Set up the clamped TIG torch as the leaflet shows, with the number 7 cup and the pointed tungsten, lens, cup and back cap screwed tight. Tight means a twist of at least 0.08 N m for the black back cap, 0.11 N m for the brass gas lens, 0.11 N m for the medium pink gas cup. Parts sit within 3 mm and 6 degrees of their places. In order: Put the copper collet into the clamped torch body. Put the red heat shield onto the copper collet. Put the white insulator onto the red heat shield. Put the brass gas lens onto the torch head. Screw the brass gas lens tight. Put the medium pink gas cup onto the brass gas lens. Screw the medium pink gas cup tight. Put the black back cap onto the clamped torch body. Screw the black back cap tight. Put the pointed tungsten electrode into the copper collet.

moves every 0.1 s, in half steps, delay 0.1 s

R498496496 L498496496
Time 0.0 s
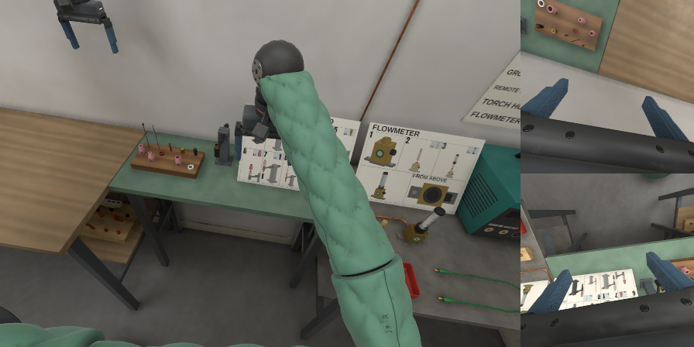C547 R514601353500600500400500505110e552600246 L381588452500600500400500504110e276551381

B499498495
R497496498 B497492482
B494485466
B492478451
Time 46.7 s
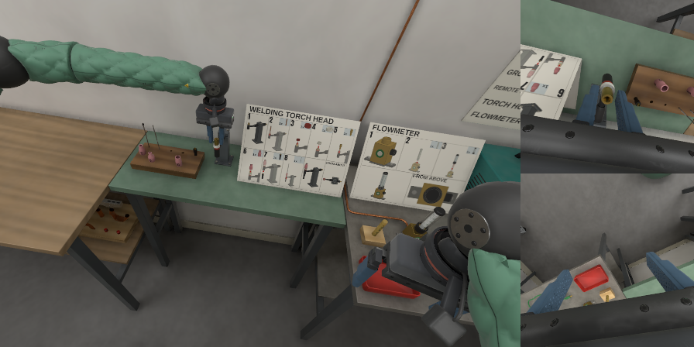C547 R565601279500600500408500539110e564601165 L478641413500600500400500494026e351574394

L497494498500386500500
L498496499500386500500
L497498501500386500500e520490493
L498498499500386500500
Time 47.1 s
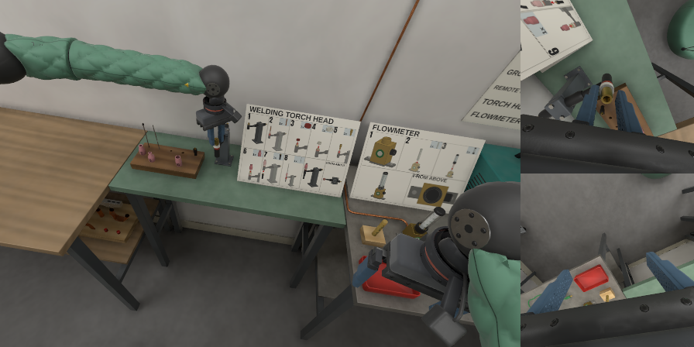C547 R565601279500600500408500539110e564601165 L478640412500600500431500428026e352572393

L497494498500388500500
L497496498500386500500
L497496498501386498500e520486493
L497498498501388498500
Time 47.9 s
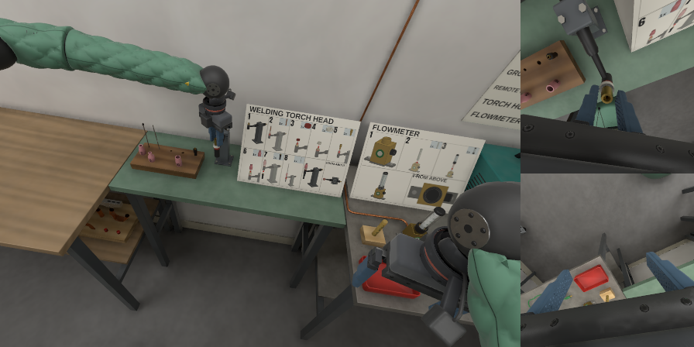C547 R565601279500600500408500539110e564601165 L478640412500600500584500446026e354560390

L496496500500386500500
L496496500500386500500e526480487
L497498498500388500500
L498496499500386500500
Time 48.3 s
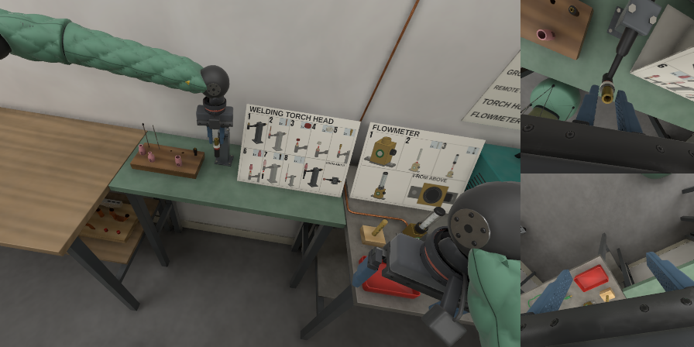C547 R565601279500600500408500539110e564601165 L477640413500600500596500527026e356554388

L498496499500388500500
L497496498500396500500
L497496498501412498474e527480486
L496498500500442500500
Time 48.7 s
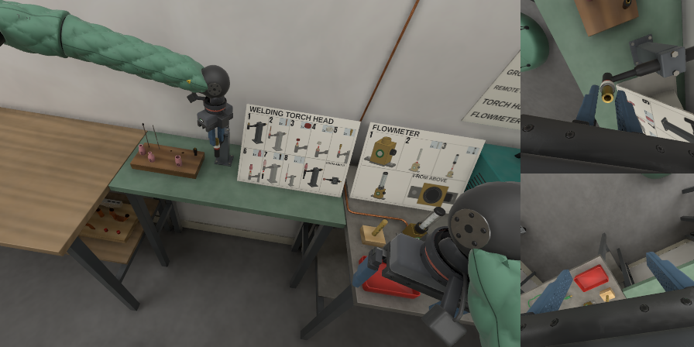C547 R565601279500600500408500539110e564601165 L478640412500600500552500586026e358548385

hold
L497498498500496500500
hold
hold
L497498498500534500500
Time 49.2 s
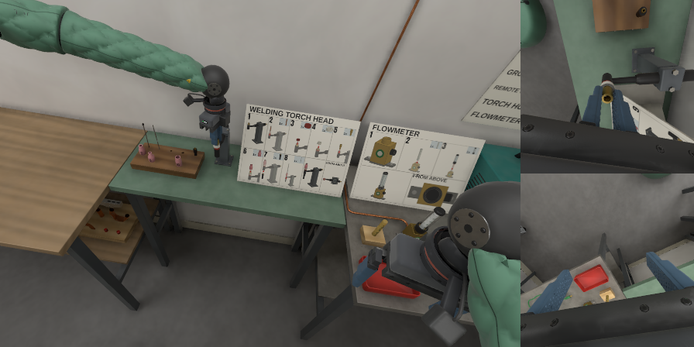C547 R565601279500600500408500539110e564600165 L478640413500600500543500590016e358547384

L497498498500570500500
L497498498500596500500
L497498498500608500500
L497498498500614500500
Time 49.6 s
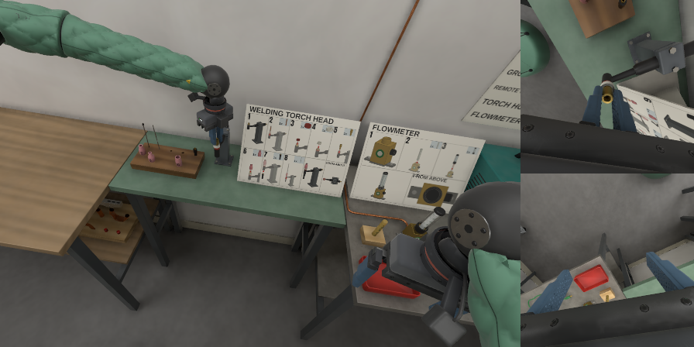C547 R565601279500600500408500539110e564601165 L478640413500600500576500565016e357551386

L497498498500616500500
L497498498498616499500e510540511
L497498498498614499500
L497498498500612500500
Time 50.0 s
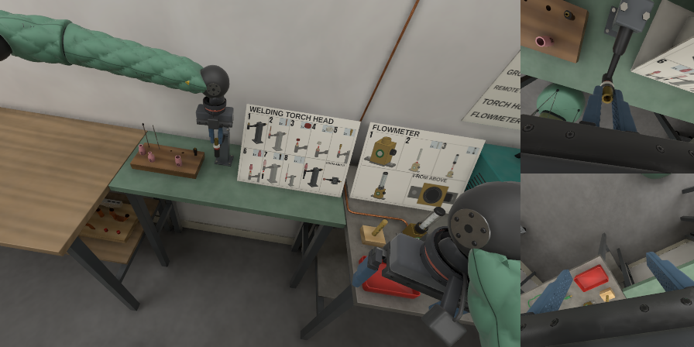C547 R565601279500600500408500539110e564601165 L478640413500600500599500486016e354557389

L497498498500614500500
L497498498500612500500
L497498498500614500500
L497498498500612500500e516532505
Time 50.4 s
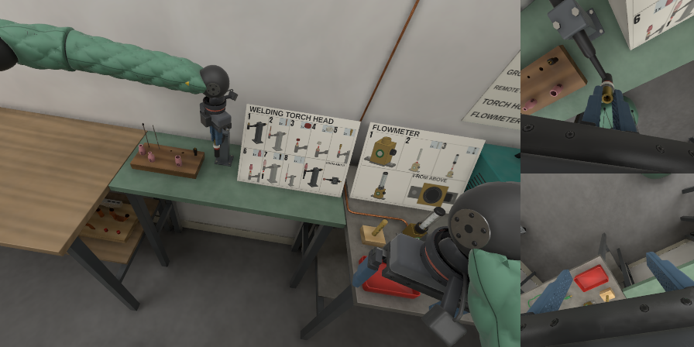C547 R565601279500600500408500539110e564601165 L478640413500600500548500412016e353565392

L497498498500614500500
L497498498500614500500
L497498498500612500500
L497498498500612500500e515526502
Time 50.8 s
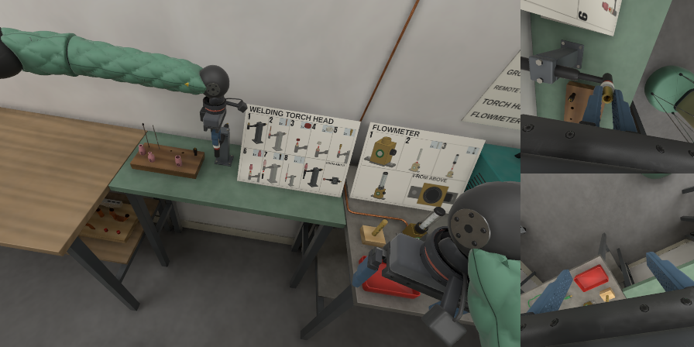C547 R565601279500600500408500539110e564601165 L478640413500600500477500403016e352569393

L498498496500612500500
L498498496500614500500
L497498498500614500500
L497498498500614500500
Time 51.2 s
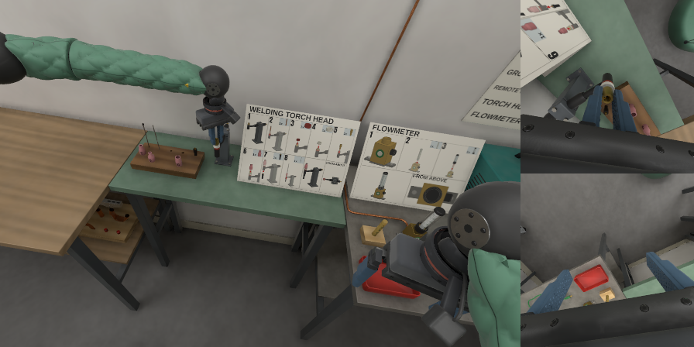C547 R565601279500600500408500539110e564601165 L478640413500600500408500461016e352574394

L497498498500612500500e516522500
L497498498500614500500
L498498496500614500500
L497498498500614500500
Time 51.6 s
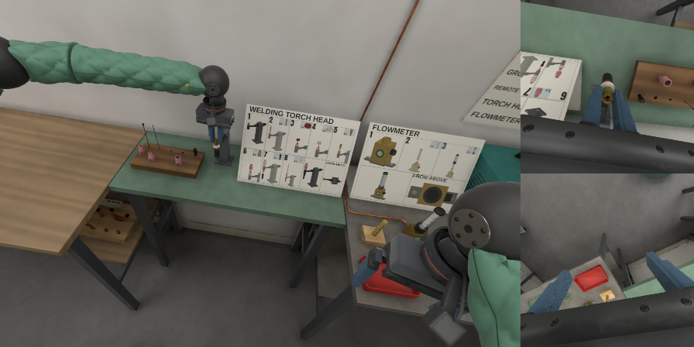C547 R565601279500600500408500539110e564601165 L478640413500600500405500532016e351576394

L497498498500602500500
L497498498500586500510e522514499
L497498498500554500500
L497498498500520500500
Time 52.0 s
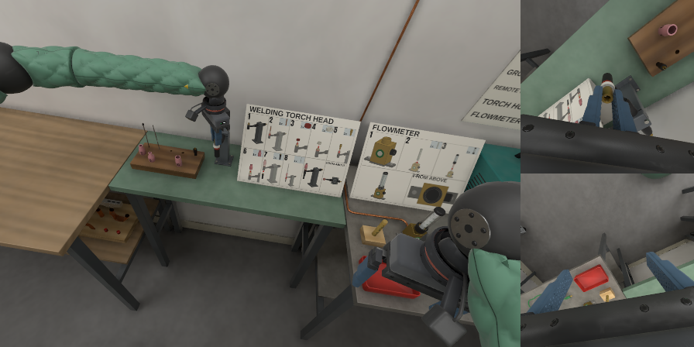C547 R565601279500600500408500539110e564601165 L478640413501600500453500588016e351579395

hold
L498496499500496500500
L498496499500468500500
L497496498500436500500
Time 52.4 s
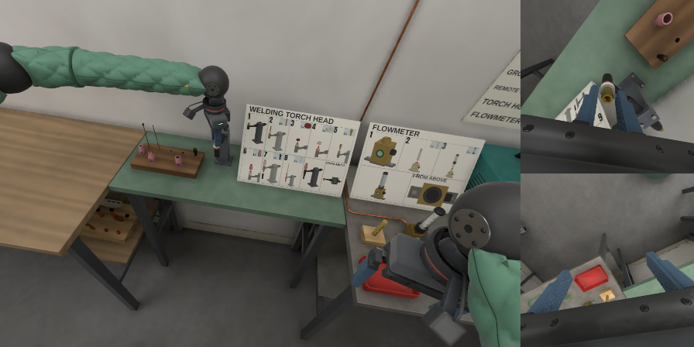C547 R565601279500600500408500539110e564601165 L478641413501600500460500592026e351579395

L497496498500408500500
L497496498500394500500e519492495
L497496498500388500500
L497496498500388500500
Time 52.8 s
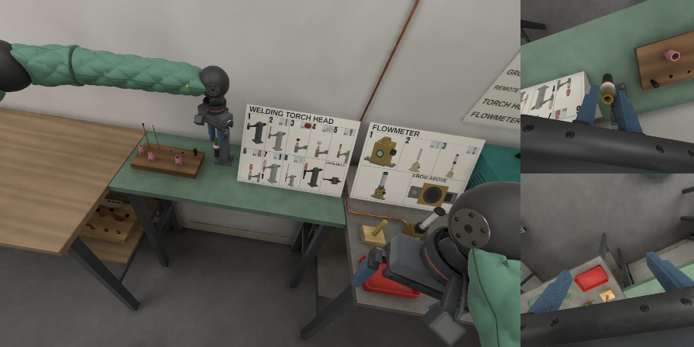C547 R565601279500600500408500539110e564601165 L478641412500600500415500552026e351577394

L498498499498388499500
L497498501500386500500e522492494
L496498500500386500500
L497494498501384498500
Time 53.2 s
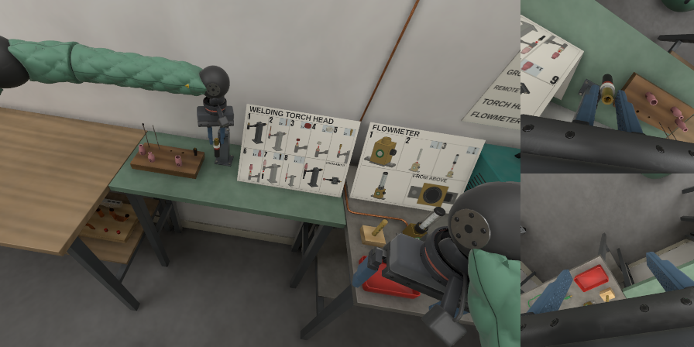C547 R565601279500600500408500539110e564601165 L478641413500600500407500463026e352573393

L497496498501388498500e517488494
L497496498500386500500
L497496498500386500500
L497498501500386500500
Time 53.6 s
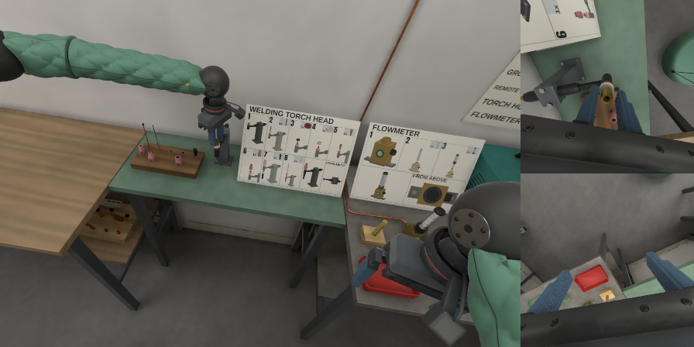C547 R565601279500600500408500539110e564601165 L478640412500600500455500410026e352569393

L498496499500388500500e518488492
L497496498500386500500
L497496498501386498500
L497498498501388498500e521486492
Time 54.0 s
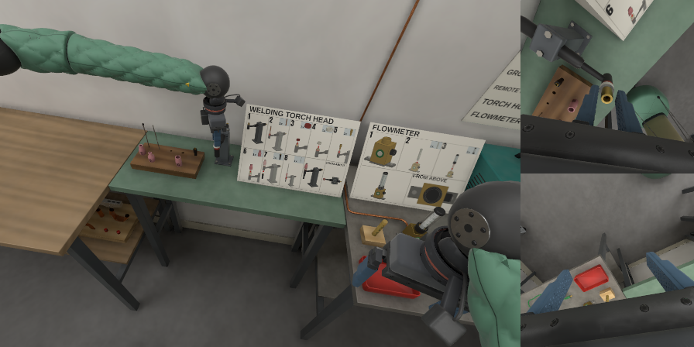C547 R565601279500600500408500539110e564600165 L478640413500600500537500407026e353565392

L498496499500386500500
L498496499500386500500
L497498498498386499500
L496496500500386500500e523480488
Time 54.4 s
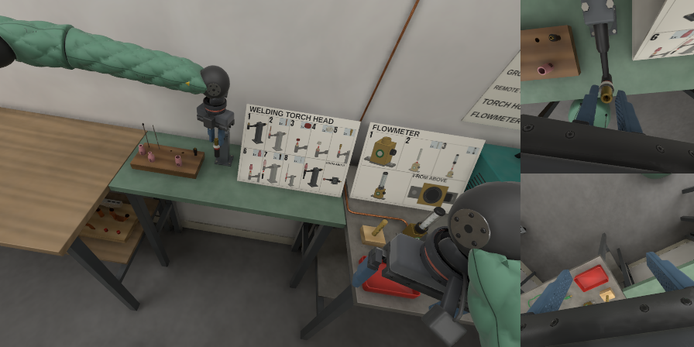C547 R565601279500600500408500539110e564601165 L478641412500600500594500465026e354560390

L497494498500386500500
L497496498500386500500
L498498499500390500500
L498496499500400500500e530480485
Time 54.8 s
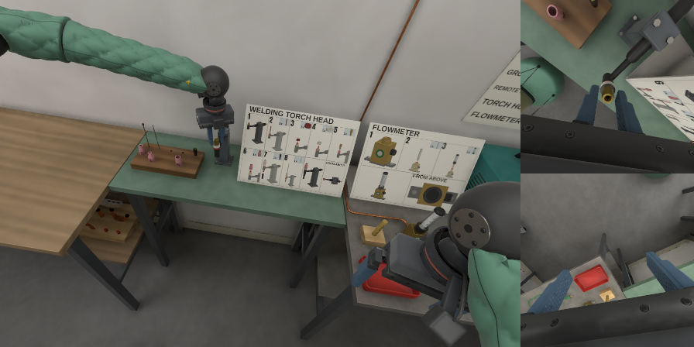C547 R565601279500600500408500539110e564601165 L477641412500600500588500547026e356554388

L497496501500410500474
L496496500500440500500
hold
L497496498500496500500
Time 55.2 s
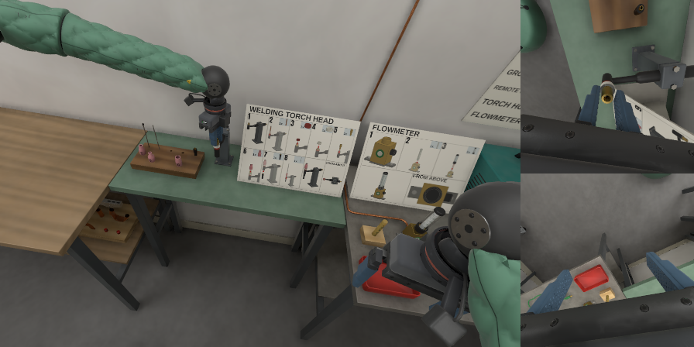C547 R565601279500600500408500539110e564600165 L478641413500600500543500590016e358548385

hold
hold
L497496498500534500500
L497496498500570500500
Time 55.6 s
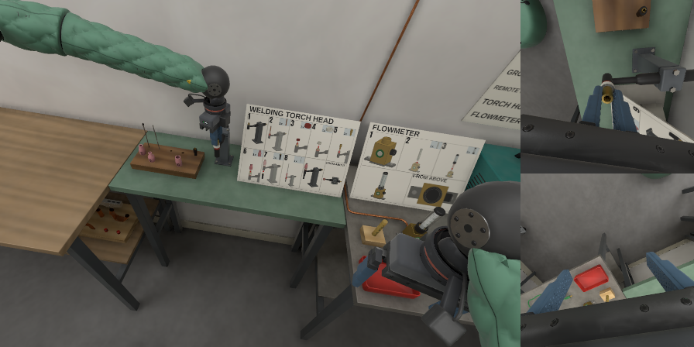C547 R565601279500600500408500539110e564600165 L478641413500600500545500589016e358548385

L497496498500596500500
L497496498500608500500
L497496498500610500500
L497496498500614500500e510540511
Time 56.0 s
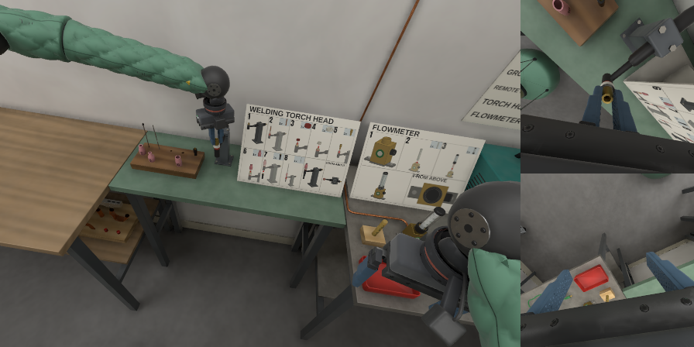C547 R565601279500600500408500539110e564601165 L478641413500600500593500538016e356554388

L497496498500614500500
L497496498500614500500
L497496498498612499500
L497496498498614499500e512536507
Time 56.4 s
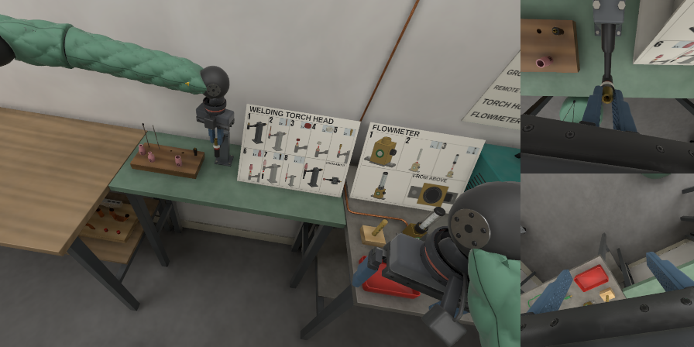C547 R565601279500600500408500539110e564601165 L478641413500600500585500447016e353562391

L498496499500612500500
L498496499500614500500
L498496499500614500500
L498496499500614500500
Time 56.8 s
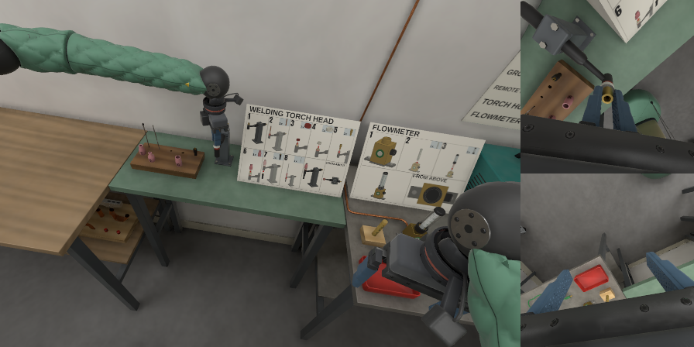C547 R565601279500600500408500539110e564601165 L477641413500600500529500404016e353565392

L497496498498614499500e514530504
L498496496498614499500
L498496496500614500500
L498496496500614500500
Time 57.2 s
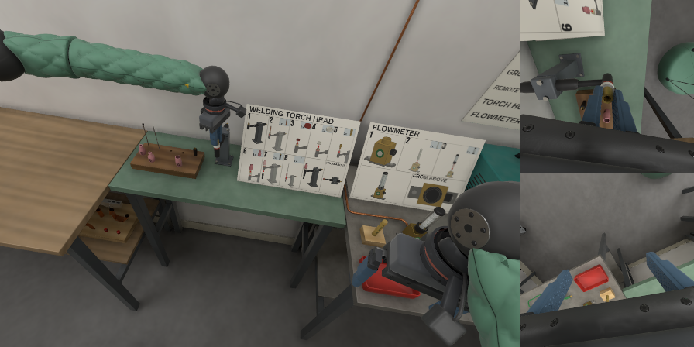C547 R565601279500600500408500539110e564601165 L477641413500600500448500414016e352570393

L498496496500614500500e513524501
L498496496498614499500
L498496496498616499500
L498496496500614500500
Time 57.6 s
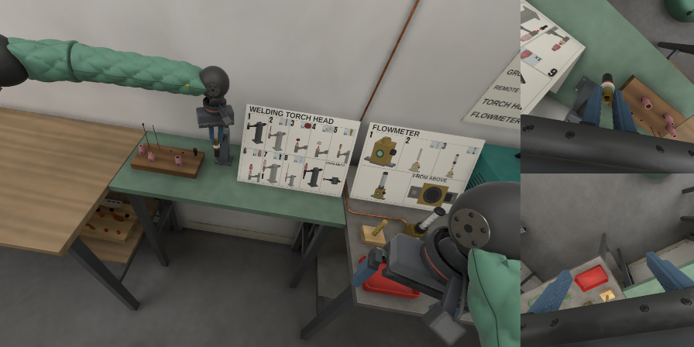C547 R565601279500600500408500539110e564601165 L478641413500600500402500482016e352574394

L498496496500612500500e516524500
L498496496500612500500
L498496496500614500500
L498496496500604500500e517516498
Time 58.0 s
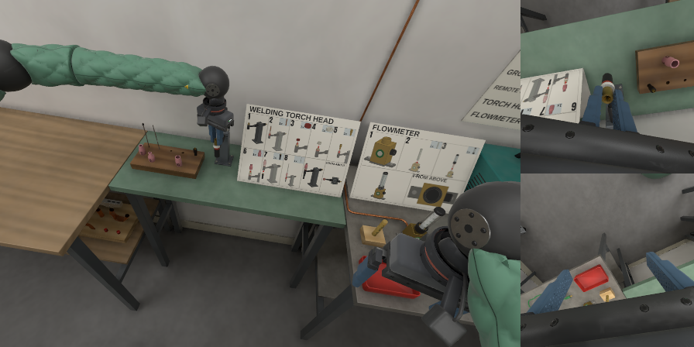C547 R565601279500600500408500539110e564601165 L478641413500600500420500560016e351577394

L497498498500588500510
L497496498500554500500
L497496498500520500500
L497498498
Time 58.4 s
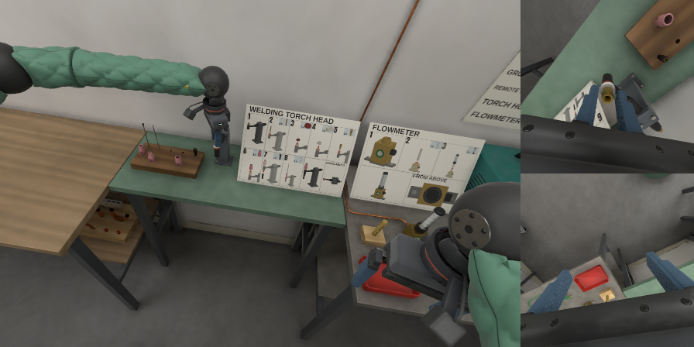C547 R565601279500600500408500539110e564601165 L478641413501600500461500592026e351579395

L497500498500496500500
L498498499500468500500
L498496499500436500500
L497496498500408500500
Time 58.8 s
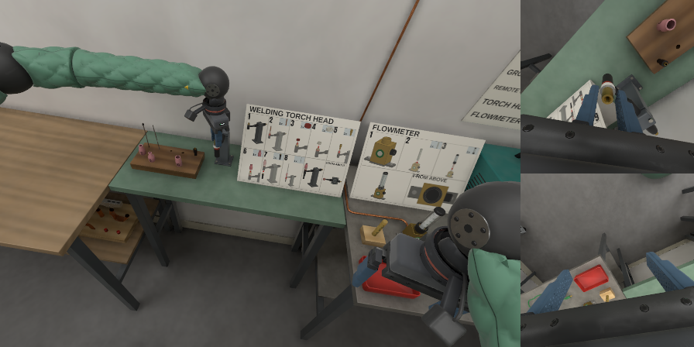C547 R565601279500600500408500539110e564601165 L478641413500600500441500581026e351579395

L497496498500396500500e519492495
L496496500500388500500
L497496498500386500500
L497498498498386499500
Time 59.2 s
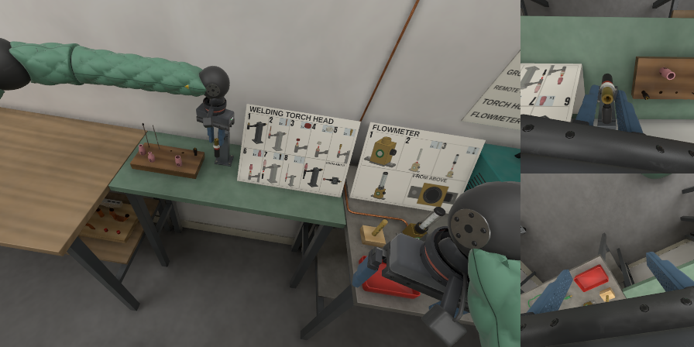C547 R565601279500600500408500539110e564601165 L478641413500600500403500524026e351576394

L498496499498388499500e515492495
L497496501500388500500
L497496498500386500500
L497498498500384500500
